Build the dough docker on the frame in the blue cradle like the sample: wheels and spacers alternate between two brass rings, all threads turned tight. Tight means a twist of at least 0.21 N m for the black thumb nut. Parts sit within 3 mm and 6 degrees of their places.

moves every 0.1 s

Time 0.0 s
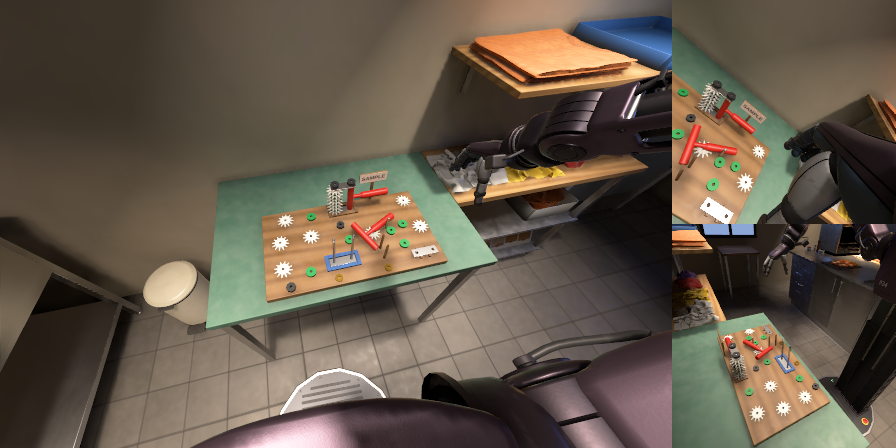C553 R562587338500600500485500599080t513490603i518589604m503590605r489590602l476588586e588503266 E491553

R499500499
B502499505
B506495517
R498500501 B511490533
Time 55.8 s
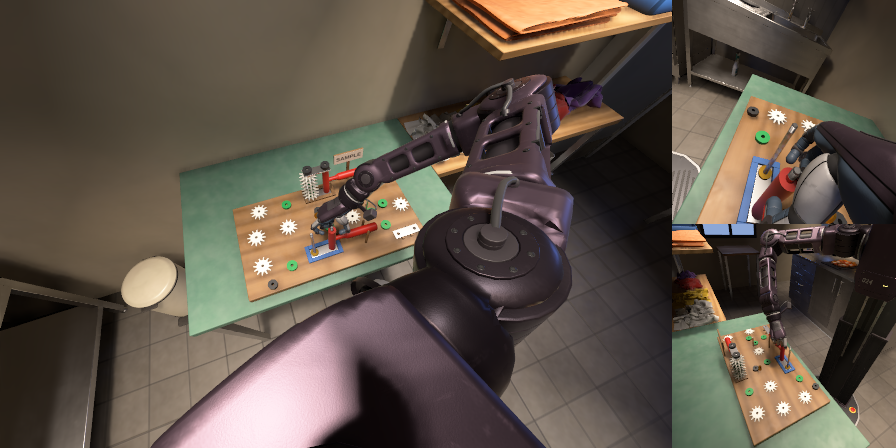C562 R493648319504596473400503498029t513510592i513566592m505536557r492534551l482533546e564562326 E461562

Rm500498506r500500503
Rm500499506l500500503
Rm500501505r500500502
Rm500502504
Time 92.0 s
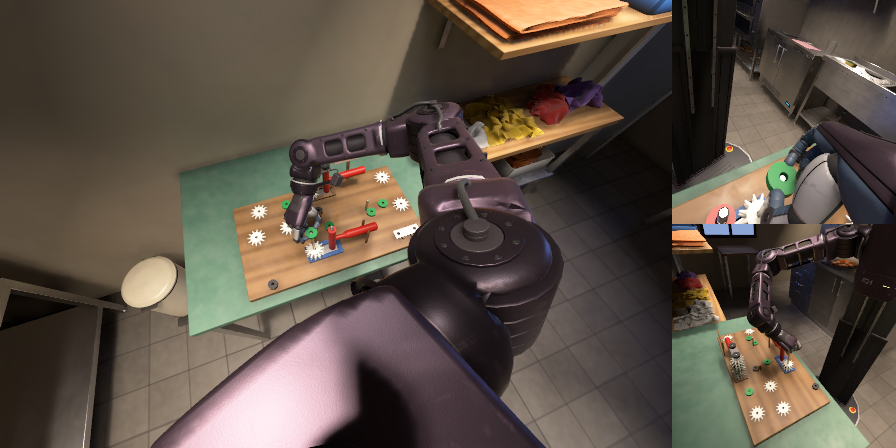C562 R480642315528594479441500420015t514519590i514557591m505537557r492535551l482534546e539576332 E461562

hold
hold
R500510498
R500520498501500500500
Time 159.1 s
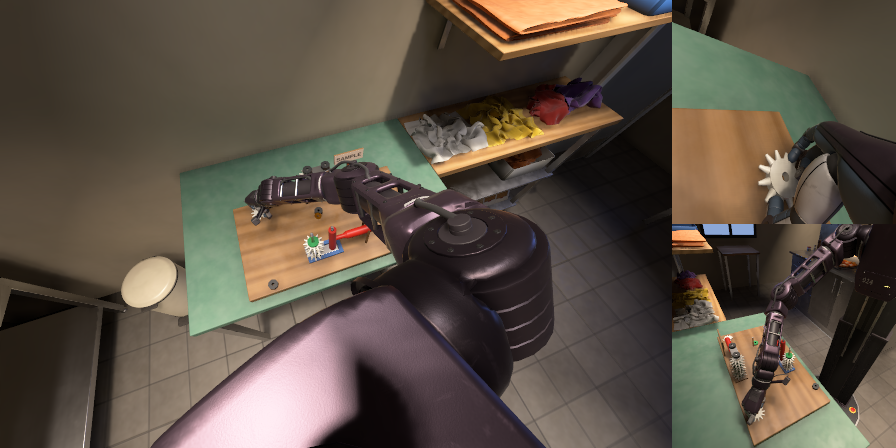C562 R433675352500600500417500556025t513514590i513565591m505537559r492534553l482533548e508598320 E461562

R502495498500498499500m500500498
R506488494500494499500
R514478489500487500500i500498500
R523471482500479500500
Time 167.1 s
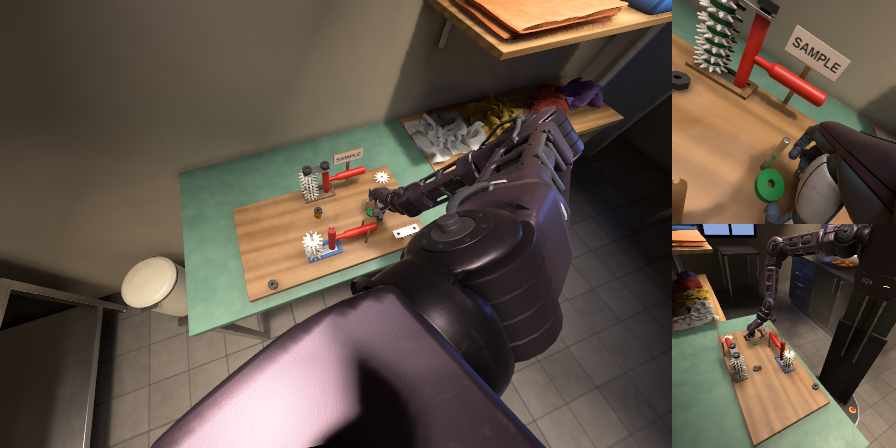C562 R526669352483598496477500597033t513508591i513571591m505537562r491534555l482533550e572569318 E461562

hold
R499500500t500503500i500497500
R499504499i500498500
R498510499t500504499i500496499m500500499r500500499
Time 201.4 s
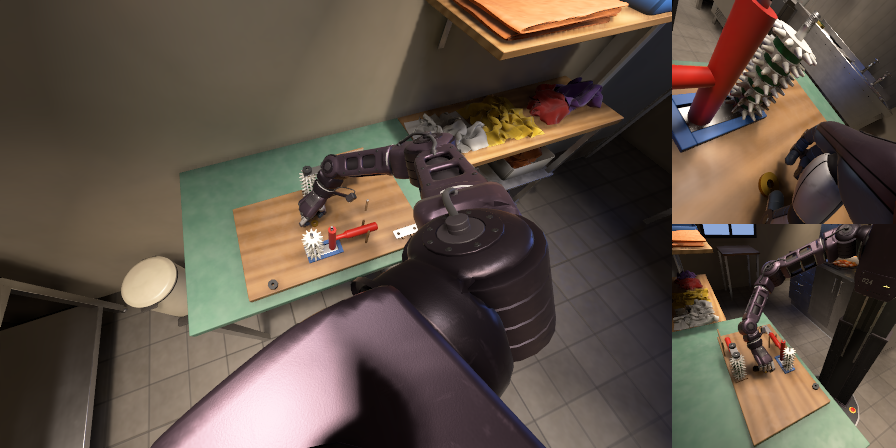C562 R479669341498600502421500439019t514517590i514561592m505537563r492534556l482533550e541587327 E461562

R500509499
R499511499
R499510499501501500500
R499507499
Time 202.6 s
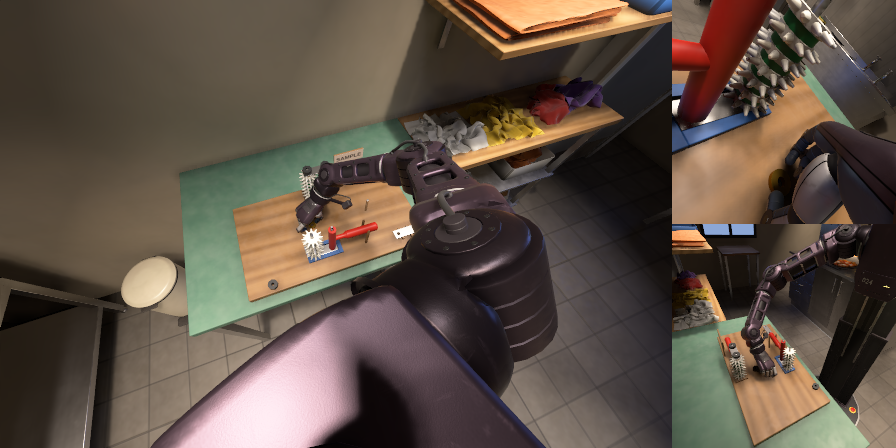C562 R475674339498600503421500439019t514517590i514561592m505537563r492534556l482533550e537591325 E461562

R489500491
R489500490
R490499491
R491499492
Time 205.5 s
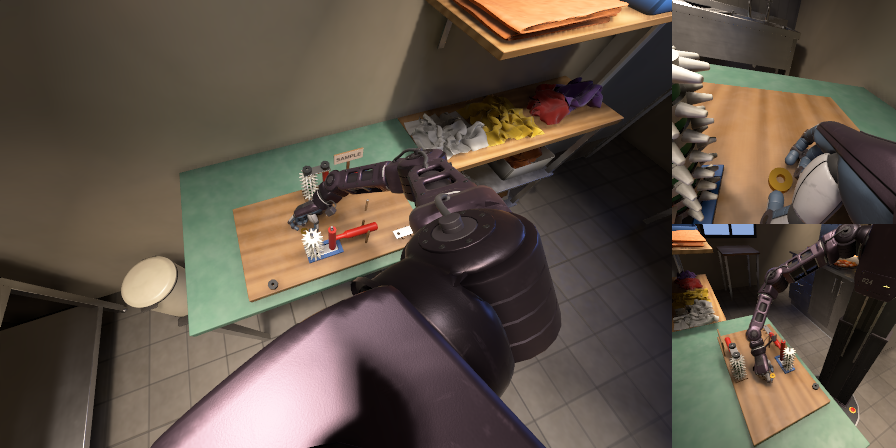C562 R471674334492589455401500517019t514517590i514561592m505537563r492534556l482533550e539594323 E461562

R499501498
hold
hold
R500501498
hold
R500502498t499501501
Ri499500501
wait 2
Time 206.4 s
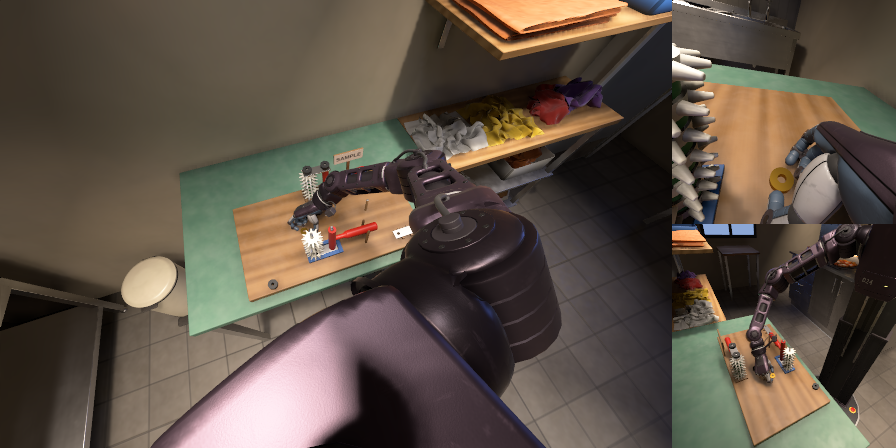C562 R470674334492589455401500517019t514517590i514561591m505537563r492534556l482533550e538594323 E461562

Rt500506500i500494500
Rt501512500i502488500
hold
Ri500495500
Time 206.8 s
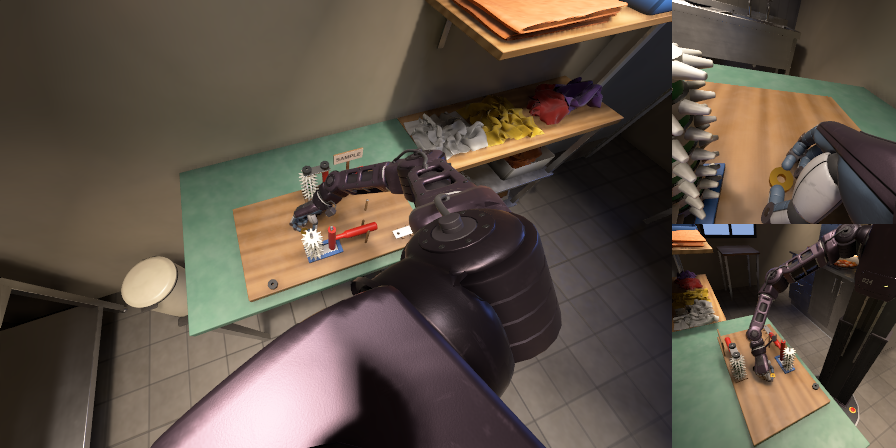C562 R470674334492589455401500517010t515522591i515554592m505537563r492534556l482533550e538594323 E461562

Rt499498499i500498499
Rt499500498i500496497m500500498r500500498l500500498
Rt500502498i501494497m500500497
Ri501496498r500500497
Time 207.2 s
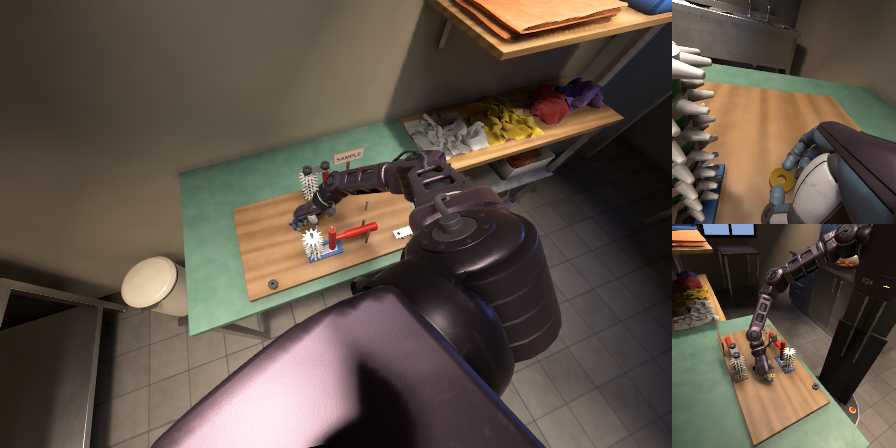C562 R471675334492589455401500517010t515522590i515553591m505537560r492534554l482533549e538594323 E461562

Rt500504499i501494498m500500497l501500498
Rr500500498
R499501499m500500497r500500498l501500498
Rr500500498l500500498
R499500499
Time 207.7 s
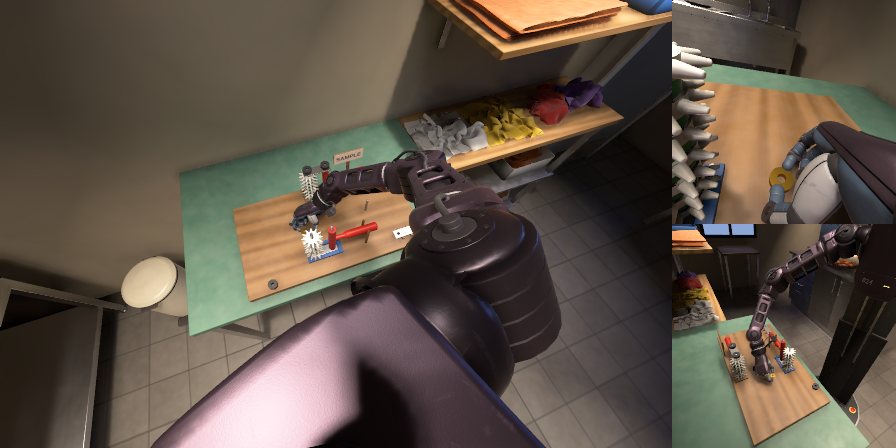C562 R470675334492589455401500517010t515522591i515553592m505537557r492534551l483533546e538594323 E461562

R499499498t499504498m500500498r500500498l500500498
R499497498
R499496499t499503498i501494498m500500498r500501498l500501498
R500494499t499501499i501496499m500501499l500501499
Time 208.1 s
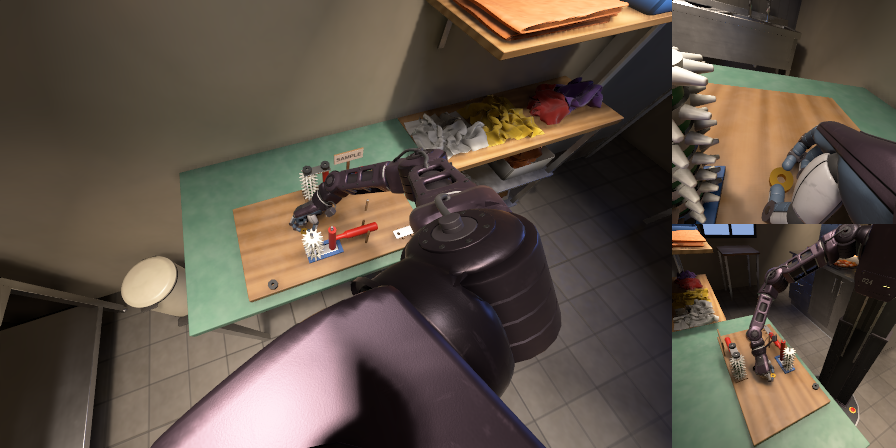C562 R470674333492589455401500517009t515523591i515553592m505537555r492534549l482533544e539593323 E461562

R500493499t499500499m500501500r500501500l500501500
R500493499m500500502l500500501
R500495499r500500502l500500502
hold
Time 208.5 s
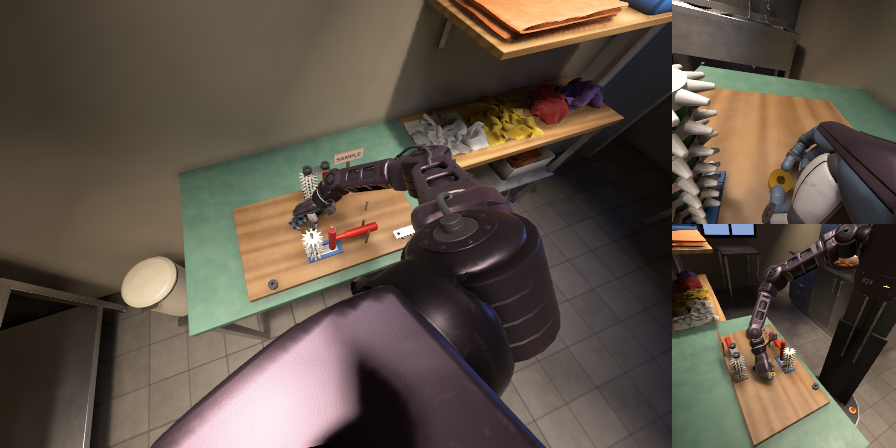C562 R471672333492589455401500517010t515522591i515552592m505537556r492535549l482534545e540592324 E461562

hold
hold
R499489499500499500500
R500477498500498500500
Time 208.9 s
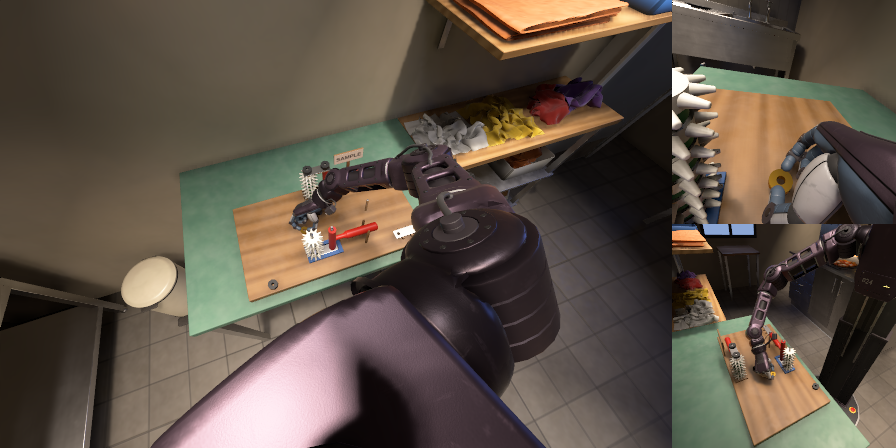C562 R471670333493589455401500516010t514522591i515552592m505537556r492535551l482534546e541591324 E461562

R501464497500495500500
R502458494500491500500t500502499i500497498m500500501
R503458492500487500500i500496498e509474510
R504463490499484500500t500503499m500500499r500500499l500500499e504478509
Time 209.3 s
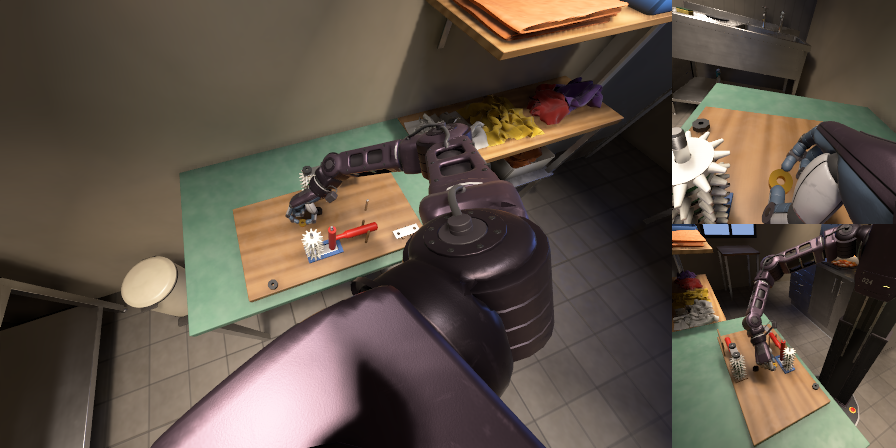C562 R471657332496589455400500508010t515522591i515552592m505537557r492535551l482534546e546581328 E461562

R504469489499482500500i501495497m500500498r500501498
R504473488500481500500t500504498i501494497m500500498l500501498
R504477487500480500500m500500498r500501498
R504480487499480499500m500501498
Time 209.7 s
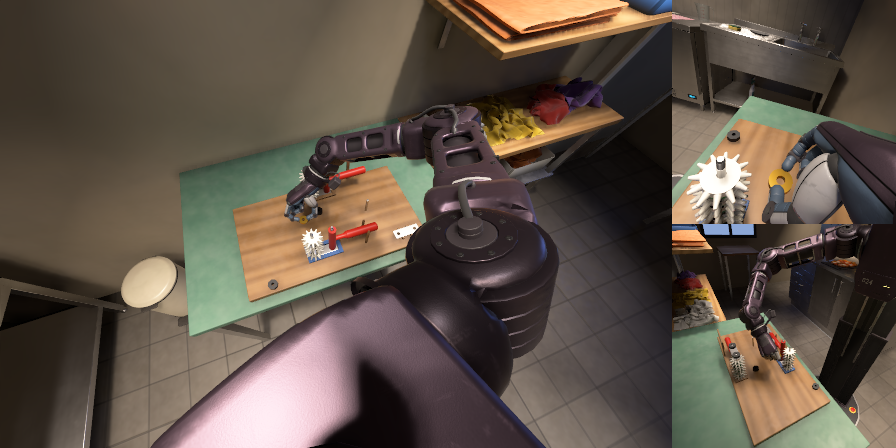C562 R474645327508589456402500481010t515522591i515552592m505537554r492536548l482535544e546576330 E461562

R504483487499479499500l500500499
R505486487500479500500
R505488487500479500500t499503498i501495498r499500499
R505490486500479500500t499501498i501497498m500500501r499500500l501500500
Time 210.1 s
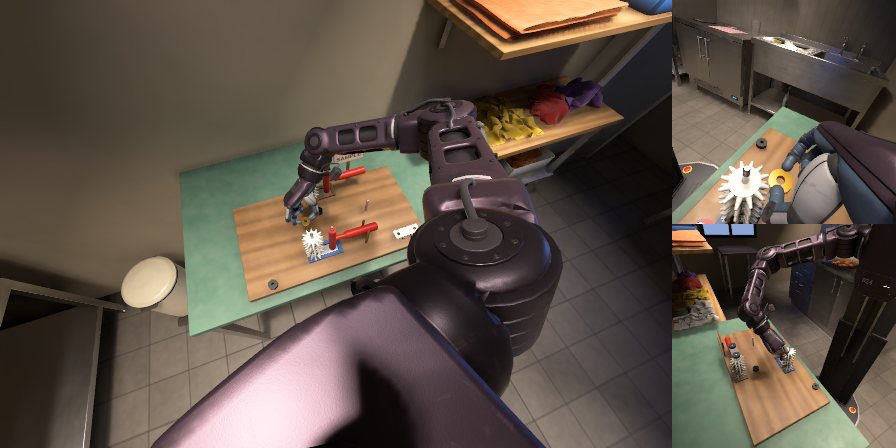C562 R476639323521589460411500454010t515522591i515553592m505538553r492536547l481535543e543574332 E461562

R505491485500478500500i501497499m500499502r500499501l501499502
R505494486500479500500m500499503r500499502e488496504
R505497486499479499500i500497499r500499502l500499502e485494505
R504500487499480499500r500500502e483494505
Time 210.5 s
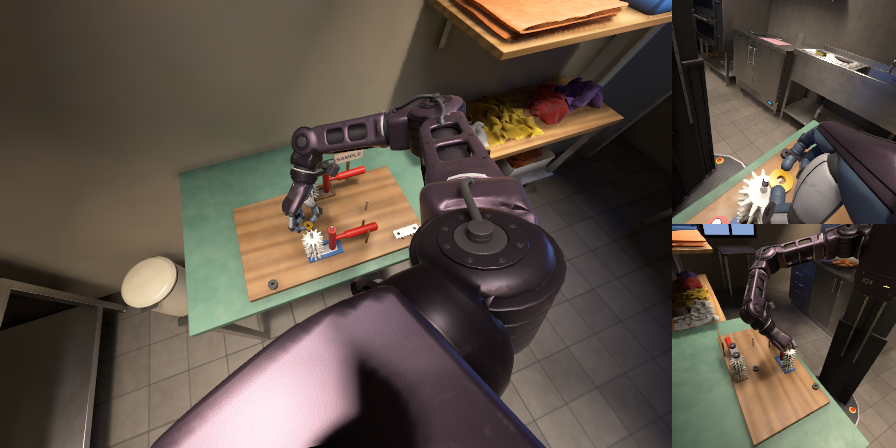C562 R479637318531589467428500431010t514522590i515553592m505537556r491535549l482534545e538573333 E461562

R504503489500484500500e485496504
R503506492500489500500e490498502
R502505495500494500500
hold
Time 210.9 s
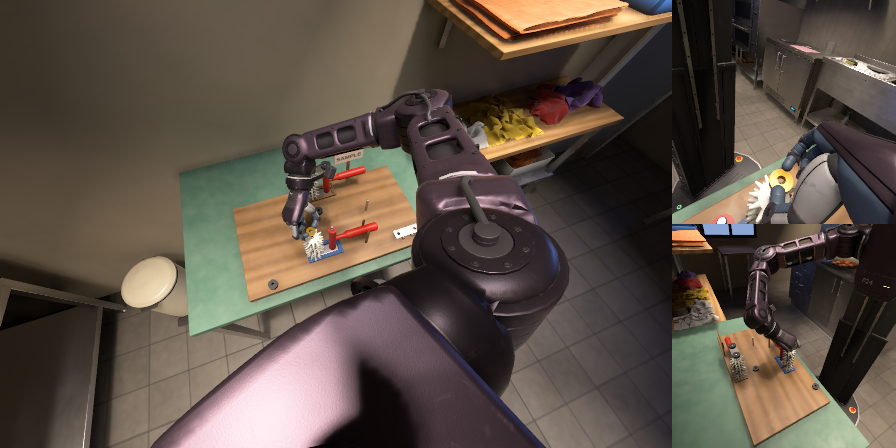C562 R480638315537589473441500419010t514522590i515553592m505537556r492535551l482534545e534572334 E461562

hold
hold
R500501499
R500502498
R500504498e497497501
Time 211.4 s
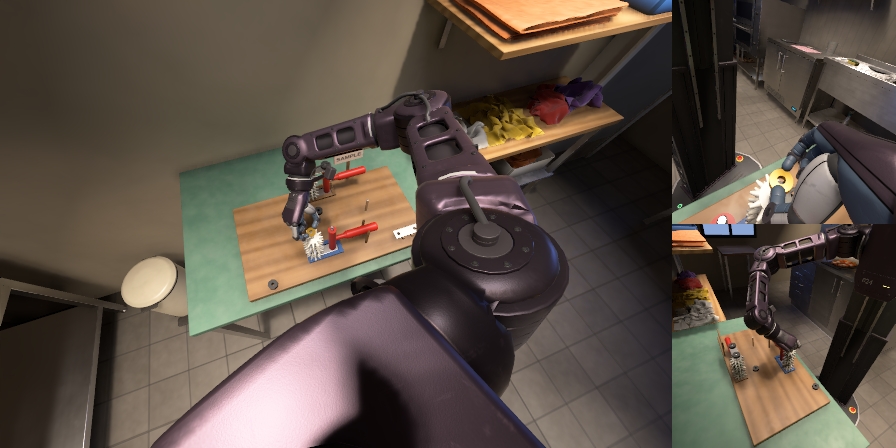C562 R480639315537589473441500419010t514522590i515553592m505537556r492535551l482534545e534572334 E461562

R500505498e495496502
R500505499
R499505499
R499504499
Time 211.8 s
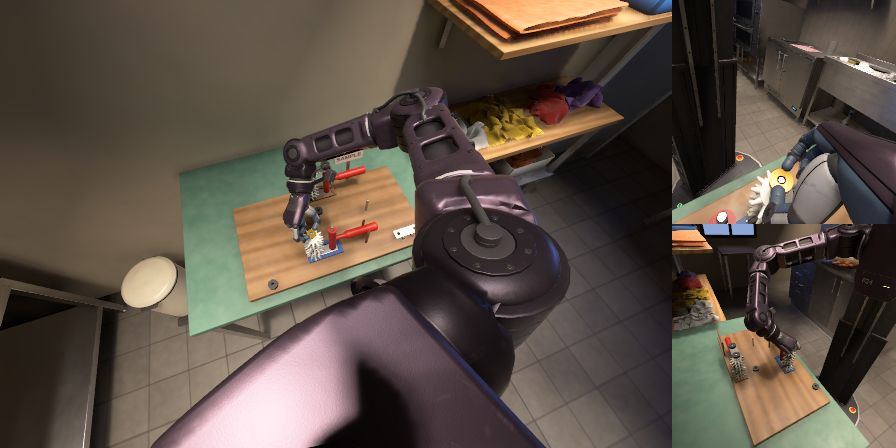C562 R480641315537589473441500419010t514522590i515553592m505537556r492535551l482534545e532572335 E461562

hold
hold
hold
R500506499
R500512499
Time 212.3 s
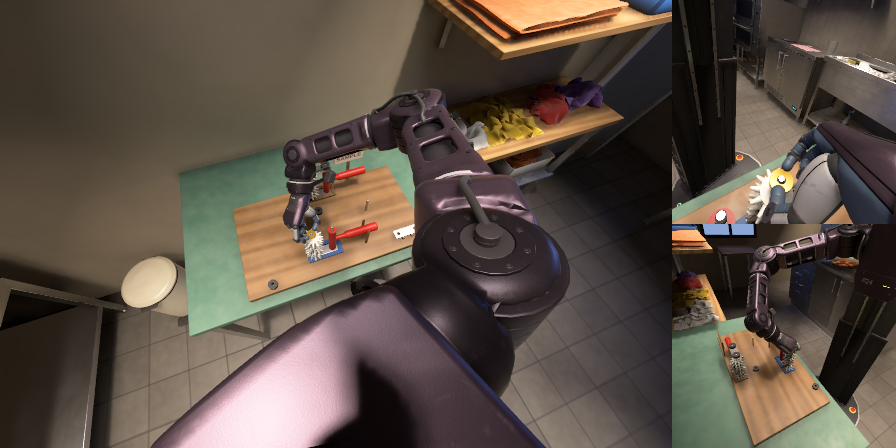C562 R480642315536589473441500419010t514522590i515553592m505537556r492535551l482534545e532572334 E461562

R500511499
hold
hold
hold
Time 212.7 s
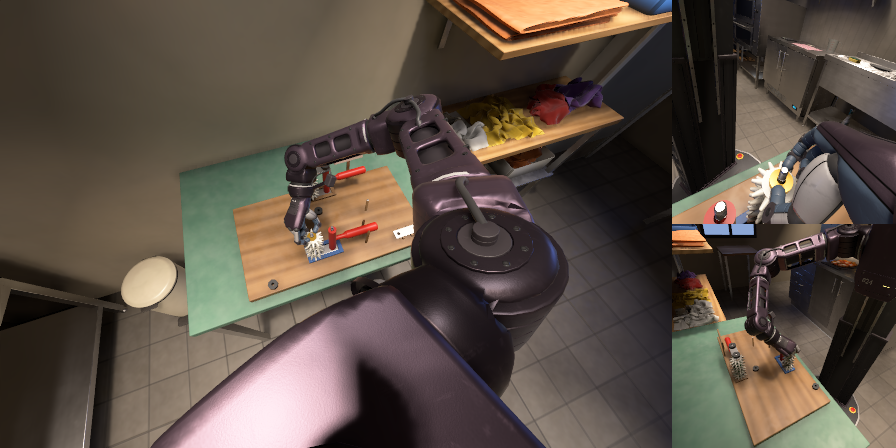C562 R480645315537589473441500419010t514522590i515553592m505537556r492535551l482534545e531574334 E461562

Rt500501500i500498499
Rt501500500i500499500
Rt500498500i500502500
Rt499495500i499505500
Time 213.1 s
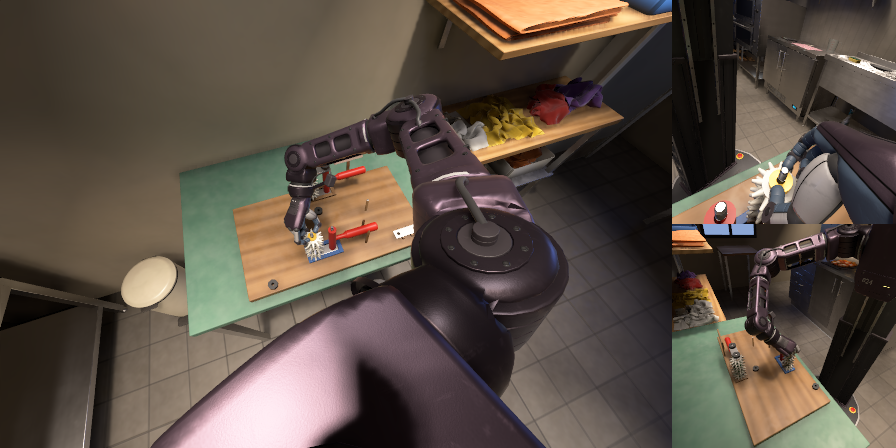C562 R480645315537589473441500419010t515522590i515553592m505537556r492535551l482534545e531574334 E461562

Rt499491501i499511499m500500502r500500501l500500501
Rt499495500m500500504r500500502l500499502
Rm500500504l501499502
Rm500500503r500500502l501499502
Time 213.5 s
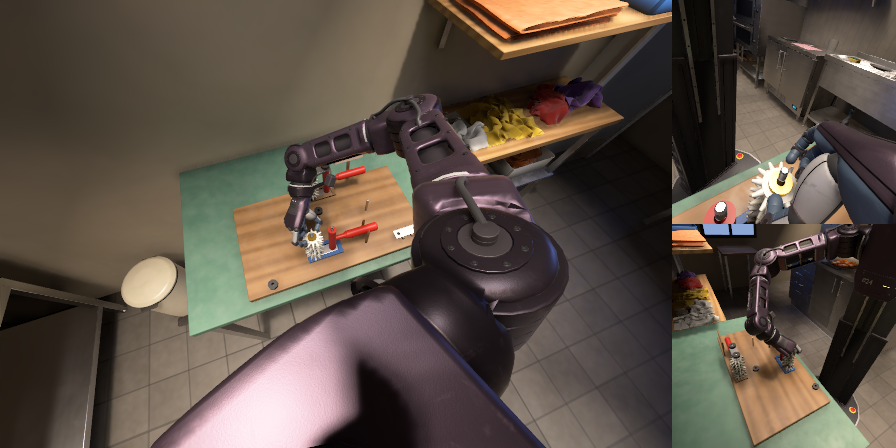C562 R480645315537589473441500419023t514515591i514563591m505537560r492535552l482533547e531574334 E461562

Rm500500502
R500498499m500500502r500500502l500500502
R500495499
R500490499
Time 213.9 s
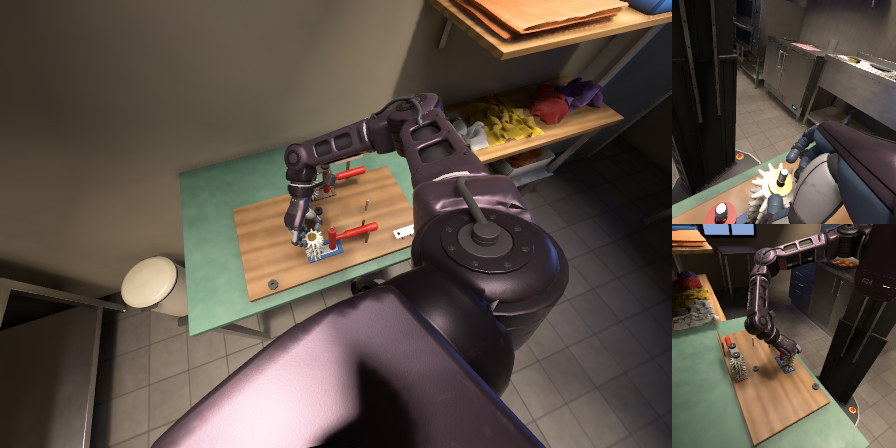C562 R480644315537589473441500419023t513515591i514564591m505537562r492535554l482532549e531574334 E461562

R503484499502502501500r500499501
R508478500503506503500
R518478503507514507500
R531484506511524511500
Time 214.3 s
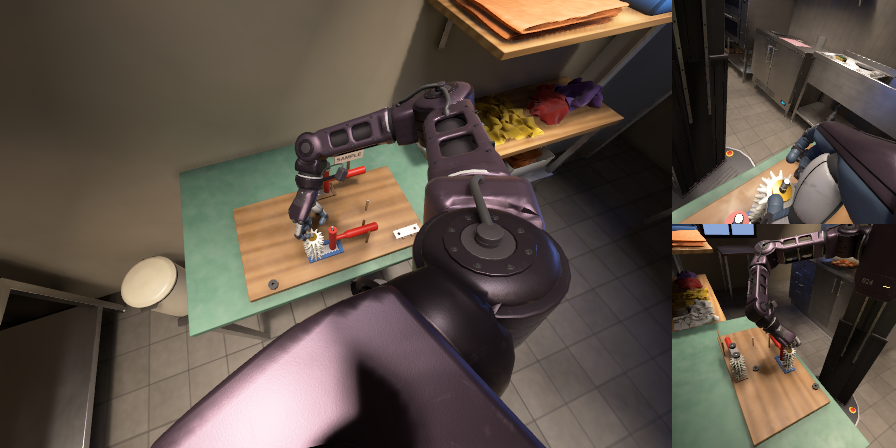C562 R485637316528593475431501427023t513515591i514564591m505537562r492534555l482532550e541569334 E461562

R540493508514533512500
R545501508515537511500
R545507508514537508500
R543511508512537505500
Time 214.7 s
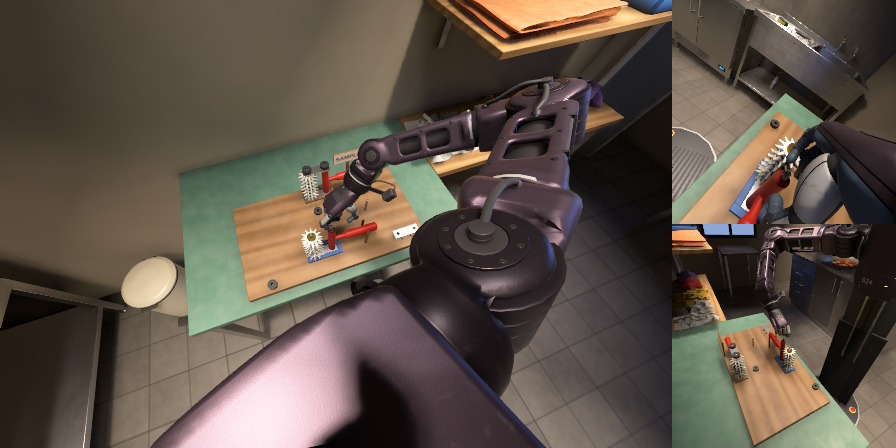C562 R499637320507599485407501463023t513515591i514564591m505537562r492534555l482532550e570560321 E461562

R541514509510537502500
R540516509509536501500
R536515508507532500500
R530513507504526500500
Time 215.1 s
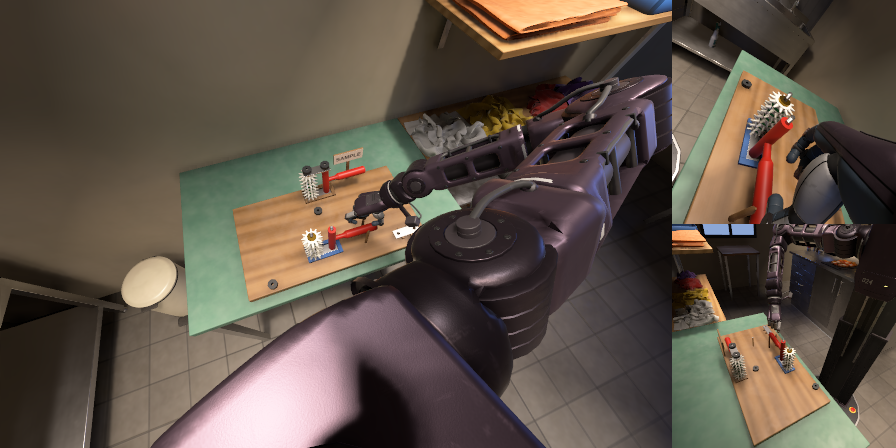C562 R515643324500600495400501510023t513515591i514564591m505537562r492534555l482532550e583553310 E461562

R523511505503521500500
R520510505502519499500
R519510505502519499500
R520512505501519499500
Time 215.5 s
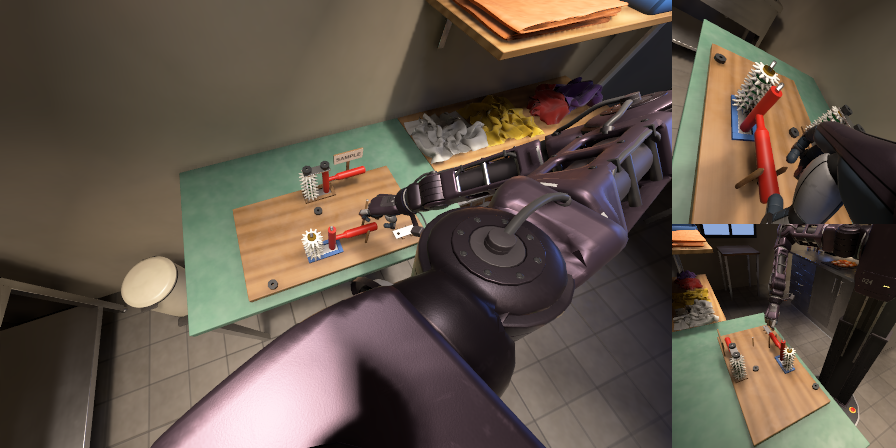C562 R525648326500600498408501539023t513515591i514564591m505537562r492534555l482532550e587554304 E461562

R520513504501519499500e510511483
R521513504501519499500e504504493
R522513505501520499500e499497502
R525516506501523500500e494496510
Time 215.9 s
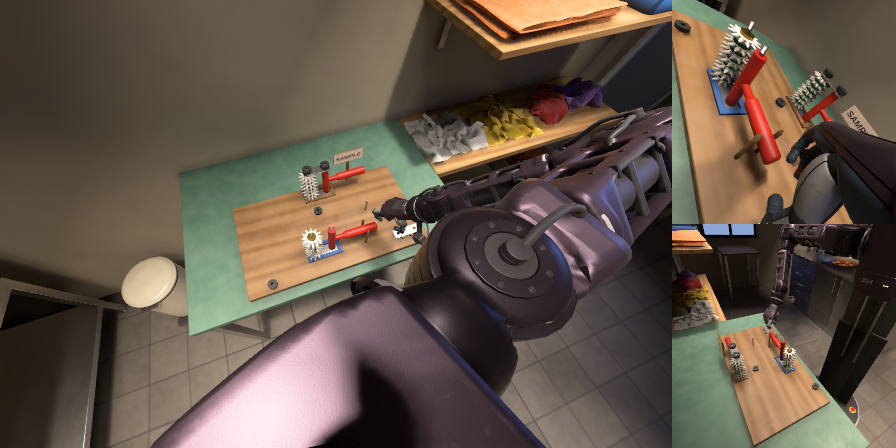C562 R534653328501600499422501562023t513515591i514564591m505537562r492534555l482532550e589556301 E461562

R527518508501526500500
R530521509501529500500
R534524510501532500500
R530525508501528500500
